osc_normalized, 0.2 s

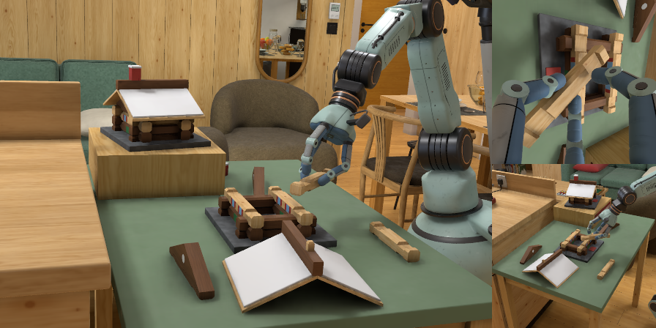R 452 418 110, 42 43 -80, 90 -29 32, 32, tips 0 -20 146, 28 16 147, -17 11 147. Base. Camera 736 1568 426, -12 -96 -25, -99 11 6

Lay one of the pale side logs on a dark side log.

[0.118, 0.116, 0.007, -0.005, -0.011, -0.240, 0.75, 0.000, 0.000, 0.000, 0.000, 0.000, 0.000, 0.000, 0.000, 0.000, 0.000, 0.000, 0.000]
